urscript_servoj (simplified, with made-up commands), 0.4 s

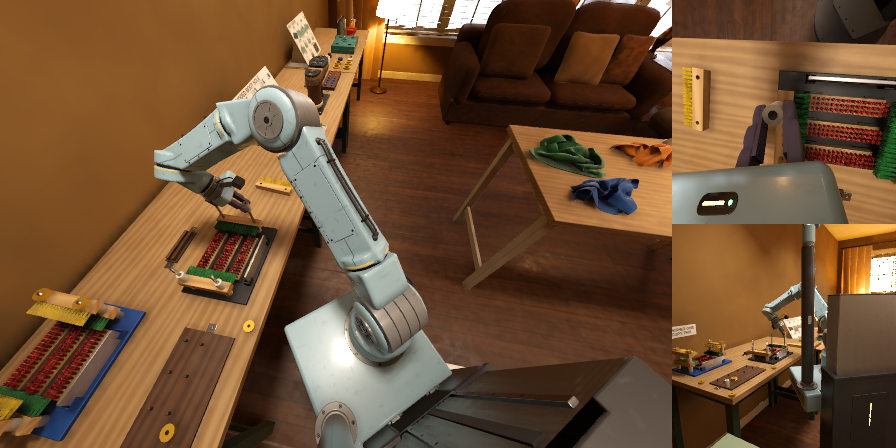R joints -5 47 42 88 -78 112 -45, 514 186 953, -22 -50 -84, -91 41 -1, 17. Torso joints 489. Camera 4 150 1466, 52 -28 -81, -47 -88 0
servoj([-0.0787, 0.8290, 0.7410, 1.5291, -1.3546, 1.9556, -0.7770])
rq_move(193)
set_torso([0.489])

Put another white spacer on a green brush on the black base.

servoj([-0.0699, 0.8976, 0.7535, 1.5582, -1.3691, 1.8829, -0.6863])
rq_move(255)
set_torso([0.486])
